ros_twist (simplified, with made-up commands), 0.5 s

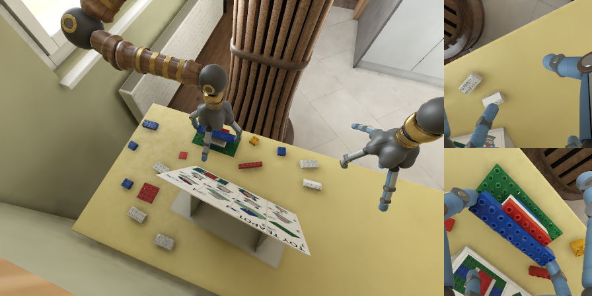R 382 -84 771, 0 0 -100, 1 100 0, 152, tips 0 -87 179, 116 0 177, 0 84 179, -123 0 175. L 358 449 828, 0 0 -100, -35 94 0, 106, tips 0 62 179, 146 0 158, 0 -63 179, -146 0 157. Base. Camera 785 94 1493, -43 -16 -89, -35 94 0

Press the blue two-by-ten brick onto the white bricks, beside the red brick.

right_twist: {linear: {x: 0.000, y: 0.000, z: -0.020}, angular: {x: 0.00, y: 0.00, z: 0.00}}
right_gripper: {position: 0.138}
right_thumb: {thumb_x: 0.000, thumb_y: 0.000, thumb_z: 0.000}
right_index: {index_x: 0.000, index_y: 0.000, index_z: 0.000}
right_middle: {middle_x: 0.000, middle_y: 0.000, middle_z: 0.000}
right_ring: {ring_x: 0.000, ring_y: 0.000, ring_z: 0.000}
left_twist: {linear: {x: -0.001, y: 0.000, z: 0.000}, angular: {x: 0.00, y: 0.00, z: 0.00}}
left_gripper: {position: 0.105}
left_thumb: {thumb_x: 0.000, thumb_y: 0.000, thumb_z: 0.000}
left_index: {index_x: 0.000, index_y: 0.000, index_z: 0.000}
left_middle: {middle_x: 0.000, middle_y: 0.000, middle_z: 0.000}
left_ring: {ring_x: 0.000, ring_y: 0.000, ring_z: 0.000}
cmd_vel: {linear: {x: 0.000, y: 0.000}, angular: {z: 0.000}}
